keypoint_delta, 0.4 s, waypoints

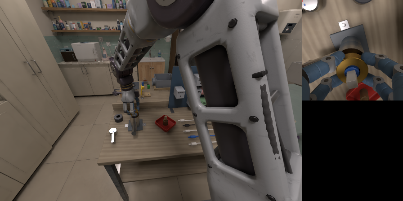R -101 379 447, 11 99 0, 18 -2 98, 23, tips 21 -18 143, 18 20 144, -18 21 145, -18 -22 145. Camera 493, 0 56 83, 100 0 0

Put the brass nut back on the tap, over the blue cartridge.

R506502512475499507505499449t496535479i502449463m502448462r502552463
